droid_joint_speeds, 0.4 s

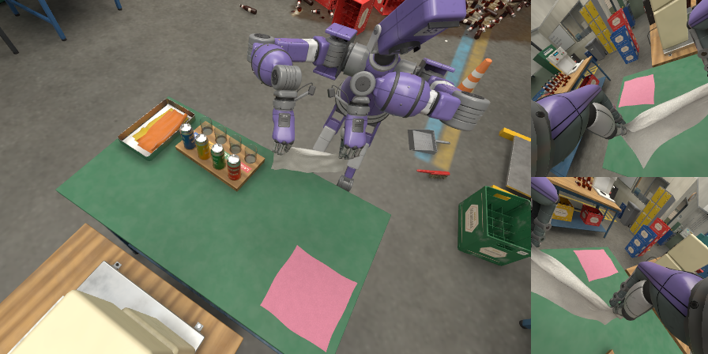R joints 129 47 -82 93 -92 73 -159, 574 -157 318, 0 0 -100, 89 46 0, 0, tips 12 37 124, 25 44 124, 3 49 126, -12 47 121. L joints 143 18 -94 102 81 -102 106, 494 15 318, 1 1 -100, -89 -46 -1, 0, tips 14 -40 125, 18 -53 126, 3 -48 125, -13 -46 122. Torso joints 443. Base. Camera 1113 7 1035, -49 -20 -85, -46 88 6

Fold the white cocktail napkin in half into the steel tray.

[0.00, 0.01, 0.00, 0.01, 0.00, 0.00, 0.00, 1.00, 0.000, 0.000, 0.000, 0.000, 0.000, 0.000, 0.000, 0.000, 0.000, 0.000, 0.000, 0.000, 0.00, -0.01, 0.00, 0.00, 0.00, 0.00, 0.00, 1.00, 0.000, 0.000, 0.000, 0.000, 0.000, 0.000, 0.000, 0.000, 0.000, 0.000, 0.000, 0.000, 0.000, -0.041, -0.143, 0.076]
